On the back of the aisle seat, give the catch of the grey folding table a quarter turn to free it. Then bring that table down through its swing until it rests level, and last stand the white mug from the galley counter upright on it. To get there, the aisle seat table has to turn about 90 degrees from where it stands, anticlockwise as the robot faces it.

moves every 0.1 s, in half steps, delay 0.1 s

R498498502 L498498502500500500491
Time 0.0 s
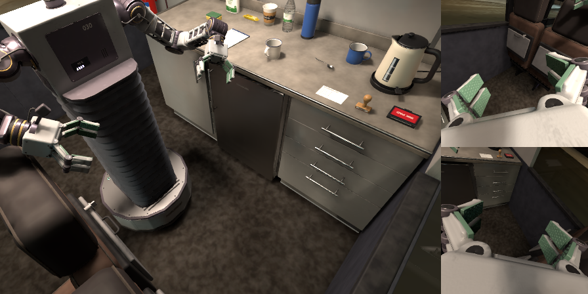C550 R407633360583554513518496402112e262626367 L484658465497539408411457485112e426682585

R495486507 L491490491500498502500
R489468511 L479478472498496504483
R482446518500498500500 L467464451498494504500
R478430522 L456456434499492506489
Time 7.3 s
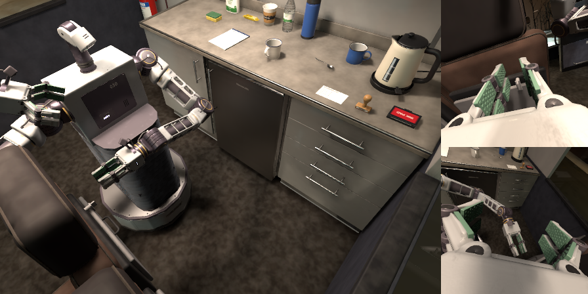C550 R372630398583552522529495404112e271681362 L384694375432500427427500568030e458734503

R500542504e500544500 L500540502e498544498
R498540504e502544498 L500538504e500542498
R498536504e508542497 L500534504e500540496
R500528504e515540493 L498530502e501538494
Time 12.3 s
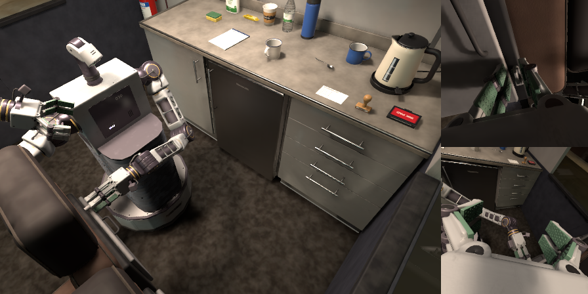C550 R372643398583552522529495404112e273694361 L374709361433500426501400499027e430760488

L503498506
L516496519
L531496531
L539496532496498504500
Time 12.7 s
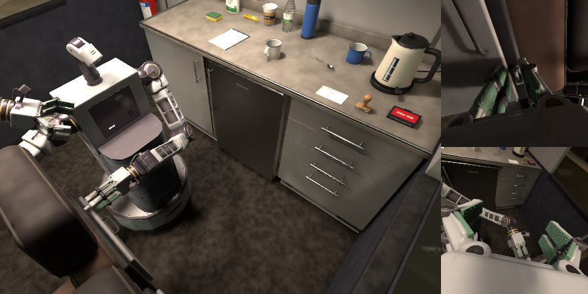C550 R372643398583552522529495404112e273694361 L376709363433500426501400499027e432761491

L536500521491494511500
L527502506482490520500
L522504496478488524500
L514502497484490518500e476522518
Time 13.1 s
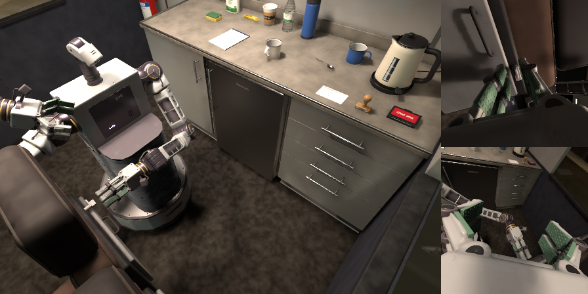C550 R372643398583552522529495404112e273694361 L383710366437487423511401508027e427768497

Le519498510
L500496504e545482504
Le548476501
Le546474502
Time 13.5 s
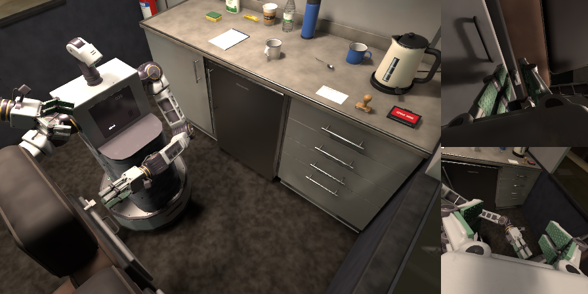C550 R373643398583552522529495404112e273694361 L384710365441480422516402513027e434766499

L498496502498500502503e542476502
L506500497491496509500
L515504493484490520500
L517504492480488524500
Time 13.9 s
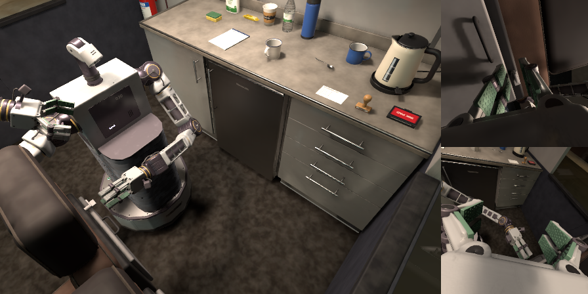C550 R373643398583552522529495404112e273694361 L385711365443475422519403517030e433767500

L512500497e454524504
L504498500494496505500e514494501
Le544480500
Le540480500
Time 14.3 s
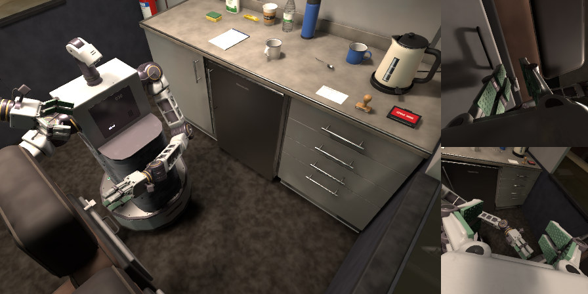C550 R372643398583552522529495404112e273694361 L387711363450464421527407526030e431768501

Le536480499
L498496504500502500500e532480499
Le530482499
Le526482498
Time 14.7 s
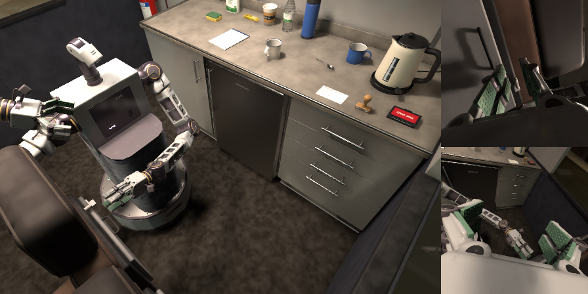C550 R372643398583552522529495404112e273694361 L387711364450464421527407525030e438764501

L500498502e524484498
Le520484498
Le518486496
L500498502498498502500
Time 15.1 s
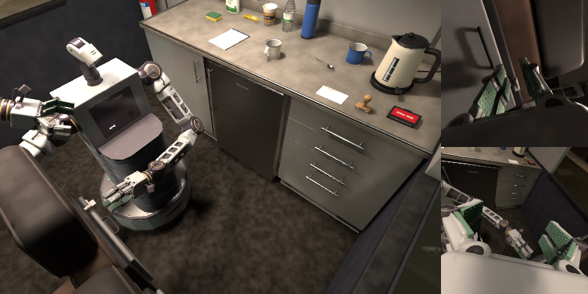C550 R372643398583552522529495404112e273694361 L387712363450464421527407525030e443761501

L506498499493494509500e456530500
L514500495485490515500
L517504492484488518500e392556500
L517508490497480508500e444530503
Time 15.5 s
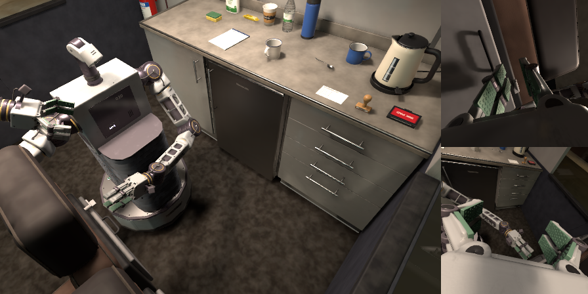C550 R372643398583552522529495404112e273694361 L389712362456455422532411533030e428769502

L517506490512472497500e521494506
L517506492523468492500
R500496504 L517506492525466490500
L517506492525466488500e581440484
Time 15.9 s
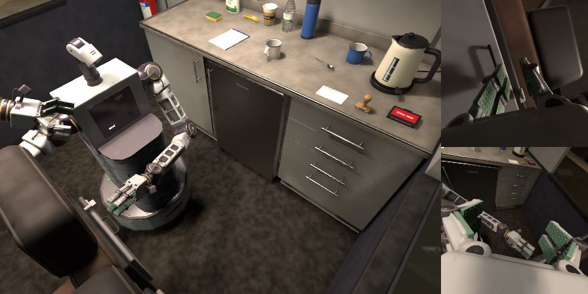C550 R373643398583552522529495404112e273694361 L392714360472464411524408530030e439764502

L519508490527464487500e556446477
L519512490531464487500e537450468
L515510491531464487500e522454460
L511506491527466487500e510462455
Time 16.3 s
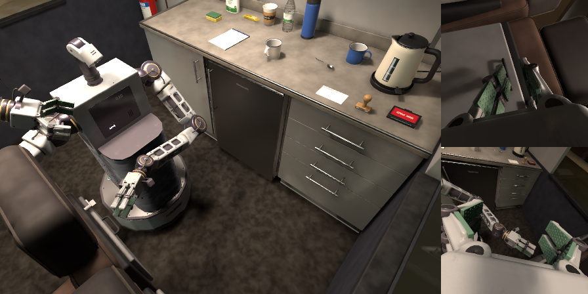C550 R372643398583552522529495404112e273694361 L397717357494485401509402515030e448754497

L507504491523472490500
L503502492517478492500
L495500484510486495500
L488500477504494498497
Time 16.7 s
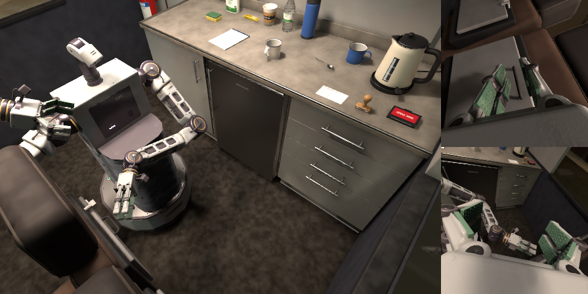C550 R372643398583552522529495404112e273694361 L398718355512499401500400501030e446750489

L481500474502498500497
L480498478500500500472
L485496487
hold
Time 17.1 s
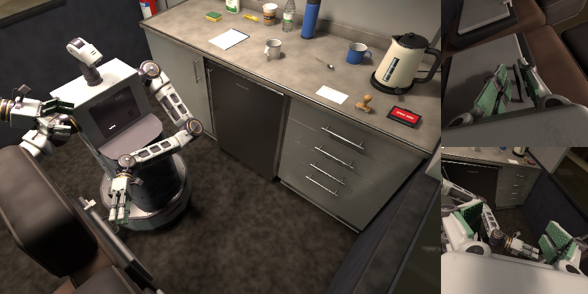C550 R372643398583552522529495404112e273694361 L394719349513500401500400500011e442749484

hold
hold
hold
hold
L498500502e516478495
